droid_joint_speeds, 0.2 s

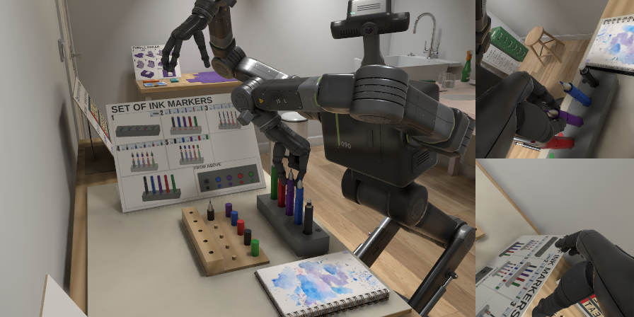R joints 141 62 -75 97 -87 107 -144, 448 -340 372, 0 0 -100, 100 0 0, 96, tips 15 -12 123, 21 106 124, 4 106 125, -13 107 122, -28 104 102. L joints 127 6 -102 89 131 -115 -153, 399 37 138, 0 0 -100, 58 -81 0, 5, tips 16 -33 124, 16 -59 125, 7 -45 63, -10 -43 56, -22 -42 51. Torso joints 151. Base. Camera 1026 709 536, -54 -77 -35, -81 58 -2

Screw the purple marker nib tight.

[0.00, 0.01, 0.00, 0.01, 0.00, 0.00, 0.00, 0.00, 0.000, 0.000, 0.000, 0.000, 0.000, 0.000, 0.000, 0.000, 0.000, 0.000, 0.000, 0.000, 0.000, 0.000, 0.000, 0.00, -0.01, 0.00, 0.00, -0.03, -0.02, -0.05, 0.95, 0.000, 0.047, 0.013, -0.007, -0.044, 0.013, 0.000, 0.000, 0.000, 0.000, 0.000, 0.000, 0.000, 0.000, 0.000, 0.002, 0.000, 0.000, 0.00]
